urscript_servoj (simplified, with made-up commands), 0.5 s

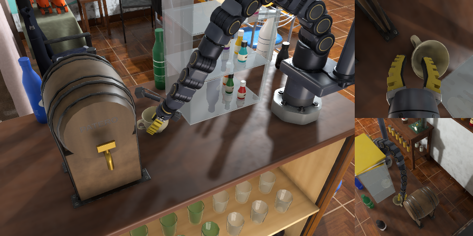R joints 9 20 -12 23 -60 7 -71, 496 -91 60, 33 -44 -84, -65 -75 14, 34. Camera 740 589 688, -33 -69 -65, -90 44 -1
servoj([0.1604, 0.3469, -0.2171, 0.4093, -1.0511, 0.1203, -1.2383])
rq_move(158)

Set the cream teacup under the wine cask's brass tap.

servoj([0.1724, 0.3467, -0.2352, 0.4099, -1.0507, 0.1179, -1.2131])
rq_move(250)
